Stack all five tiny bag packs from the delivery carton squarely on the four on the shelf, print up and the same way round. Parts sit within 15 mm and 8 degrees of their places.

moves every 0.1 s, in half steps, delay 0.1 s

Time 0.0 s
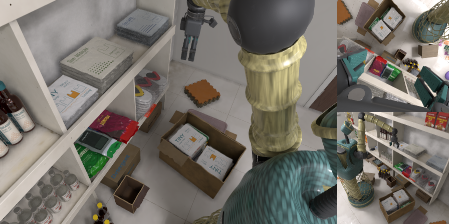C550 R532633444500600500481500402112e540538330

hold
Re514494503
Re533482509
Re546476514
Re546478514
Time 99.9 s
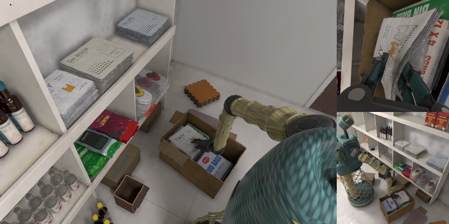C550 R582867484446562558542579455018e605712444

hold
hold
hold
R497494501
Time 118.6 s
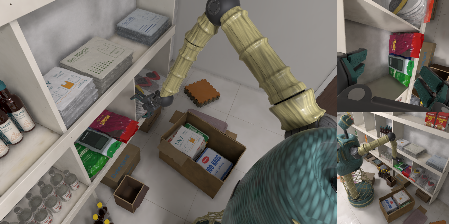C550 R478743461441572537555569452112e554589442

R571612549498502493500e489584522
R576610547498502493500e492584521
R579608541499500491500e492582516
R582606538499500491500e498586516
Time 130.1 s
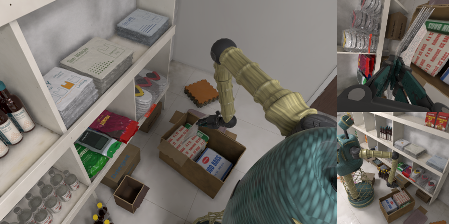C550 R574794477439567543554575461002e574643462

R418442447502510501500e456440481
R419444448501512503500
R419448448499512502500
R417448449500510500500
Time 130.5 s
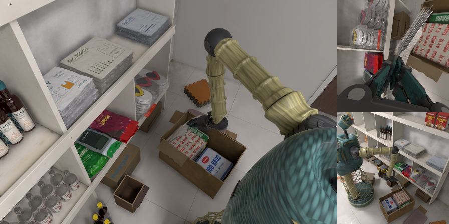C550 R557781466443566549550575457002e563629457

R418444447502510501500e451448466
R419444448501510503500e455450466
R421444448501510503500e456446464
R421444450502510501500e456446459
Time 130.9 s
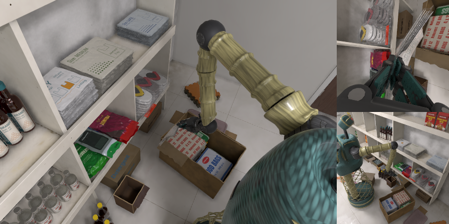C550 R539770455447566553547575453002e552617450

R421444450502510501500
R421442450501510503500
R423438449503508503500e457444449
R424436453504506501500e463440447
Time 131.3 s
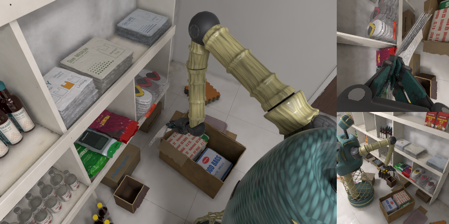C550 R522757444450565557542576451002e542605440

R426434454502506501500e468436445
R427430455503506503500e472434444
R429428457e475434441
R432426461503502503500e482432442
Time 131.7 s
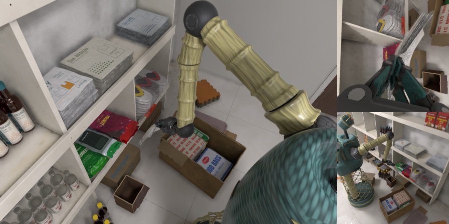C550 R505743434452563561539577450002e534591428

R433422461503500503500e487430439
R435420462505500504500e491428439
R437416463505498504500e500428440
R438414465505496504500e507426443
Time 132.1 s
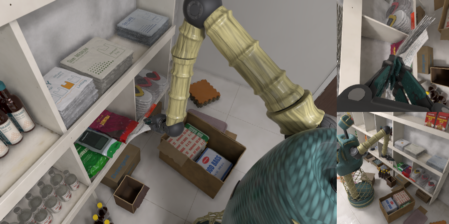C550 R491726425451561562537579452002e531575414

R441412469505494504500e513426443
R446408473505494504500e521426446
R448406474505492504500e528426449
R451402477507490505500e536428452
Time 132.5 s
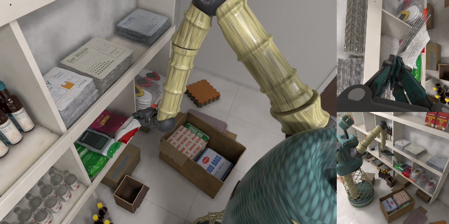C550 R478706419447558562537582456002e534559402

R454402480506488507500e541430456
R458400482506486507500e549432461
R462398483506486507500e555434468
R465396486506484507500e564438473
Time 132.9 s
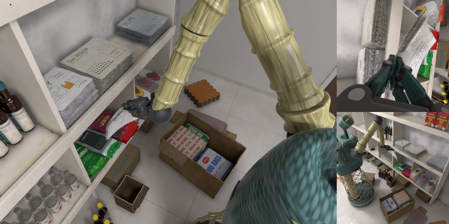C550 R468682414438552559538585464002e546540390

R466394489506482507500e566442478
R466394489505482508500e567446481
R463396490505484508500e568452485
R458400492505484508500e564462490
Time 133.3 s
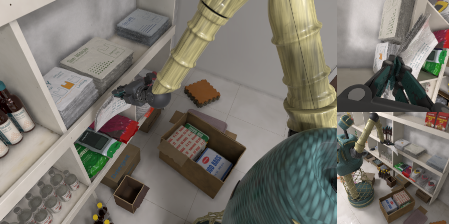C550 R461662412430547553538588472002e557530386

R453402495505484508500e557468492
R444406502503484508500e544476498
R435414507503484508500e530486505
R424424514503486508500e513498511
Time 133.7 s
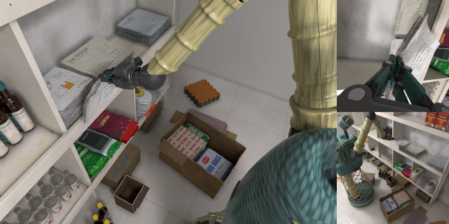C550 R450641411422542546536591479001e569523383

R415436521504488506500e496510516
R408450529504490506500e477520521
R403464534502492505500e462528522
R402478537502496505500e448536523
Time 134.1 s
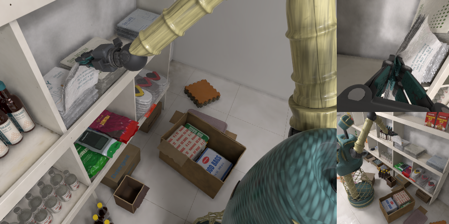C550 R431628416417538540535592484001e568524385

R401490541502498505500
R400500543
R402506544e430552516
R402508544501500503500
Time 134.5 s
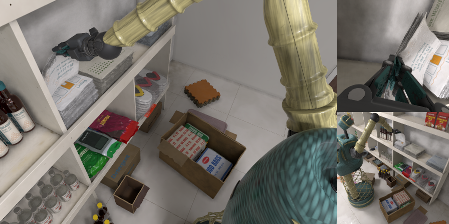C550 R409626426415536539533593485001e555532387

R404508544500500504500
R404510544
R407510541
R423506533e444558502
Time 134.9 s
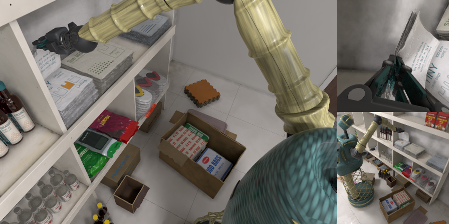C550 R387627436415536538532593485001e539545388

R446504522503500503500e460544504
R476502512e480524503
R495500502e494510504
Re500502504
